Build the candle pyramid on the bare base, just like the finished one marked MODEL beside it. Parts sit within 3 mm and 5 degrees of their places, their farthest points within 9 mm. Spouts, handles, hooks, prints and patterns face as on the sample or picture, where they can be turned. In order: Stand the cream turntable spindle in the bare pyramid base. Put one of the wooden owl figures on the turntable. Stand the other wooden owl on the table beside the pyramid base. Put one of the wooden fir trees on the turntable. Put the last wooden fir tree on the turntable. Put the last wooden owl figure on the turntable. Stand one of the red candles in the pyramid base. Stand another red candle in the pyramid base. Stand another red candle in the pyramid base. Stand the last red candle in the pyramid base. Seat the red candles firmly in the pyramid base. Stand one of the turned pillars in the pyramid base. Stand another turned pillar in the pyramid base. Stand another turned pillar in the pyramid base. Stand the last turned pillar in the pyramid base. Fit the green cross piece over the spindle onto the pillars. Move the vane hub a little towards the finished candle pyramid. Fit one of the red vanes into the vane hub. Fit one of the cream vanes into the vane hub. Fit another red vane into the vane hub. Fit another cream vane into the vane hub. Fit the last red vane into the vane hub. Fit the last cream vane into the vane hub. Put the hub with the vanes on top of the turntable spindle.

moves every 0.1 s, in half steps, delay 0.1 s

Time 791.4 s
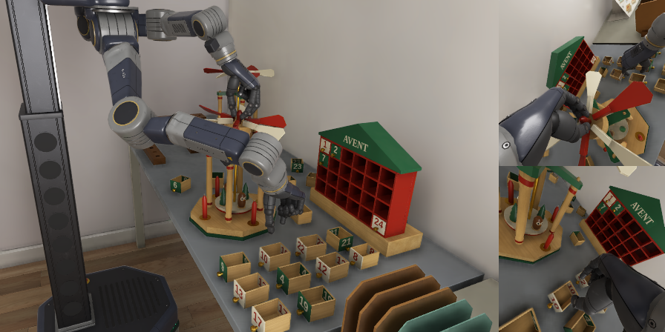C522 R520616452500600500556500583022t515521624i515573626m507543574r490540566l479539559e439559459 L495563505486599504401486505009t515466624i524443625m507439625r490457556l478458551e432512571

L486498503499502486500e512494523
L486498501499502488500
L490498501499502492500
L494498504500510496500
L496498504500520500500
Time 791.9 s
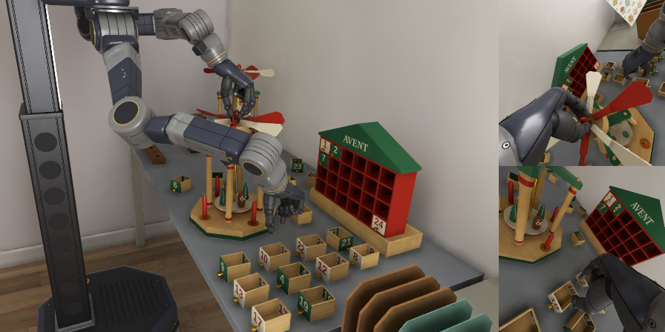C522 R520616452500600500556500583022t515521624i515573626m507543574r490540566l479539559e439559459 L493563505497600503400497507009t515466624i524443625m507439625r490457556l478458551e436511579

L496498502500526500500
L496498502500530500500
L496496502500526500500
L494496502500520500500
L494498502500512500500
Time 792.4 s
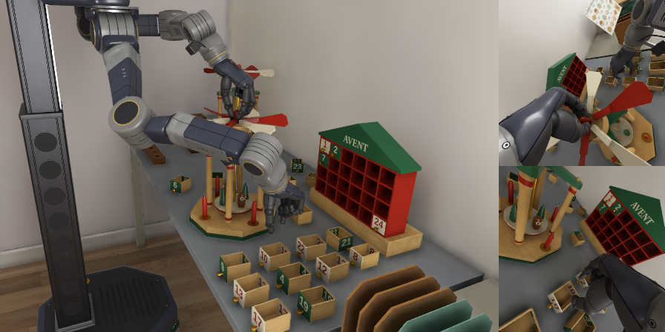C522 R521616452500600500556500583022t515521624i515573626m507543574r490540566l479539559e439559459 L493563505498600504404497529009t515466624i524443625m507439625r490457556l478458551e438513585

Lt501491497i500503500m499506498
hold
hold
hold
hold
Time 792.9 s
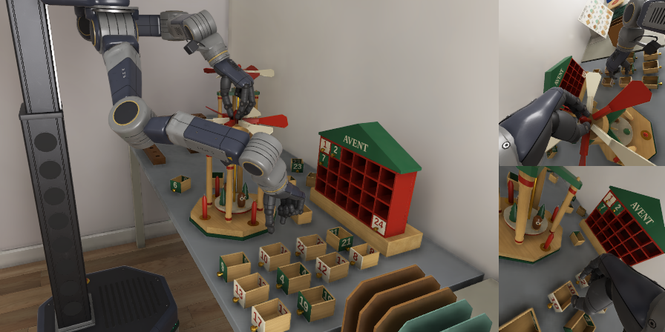C522 R520616452500600500556500583022t515521624i515573626m507543574r490540566l479539559e439559459 L493563505498600504406497534009t515465624i525443626m506439625r490457556l478458551e438513586

L498498502498502500500
L498500500498504502500
hold
Lt501494498i499502499m500505498
Lt500498500i500501500m500502500
